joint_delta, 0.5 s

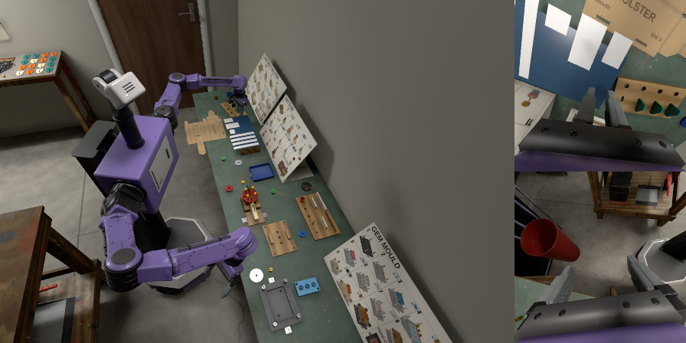R joints 131 55 43 98 -23 -141 41, 433 -407 205, -40 -40 -83, -70 72 0, 94. L joints 92 102 84 88 -58 -103 57, 357 642 107, 0 0 -100, -62 79 0, 22. Torso joints 730. Base. Camera 567 -677 1171, -4 63 -78, 99 11 4

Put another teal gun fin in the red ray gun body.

R499500500500499500500500 L498411437183534563242500 B500500500
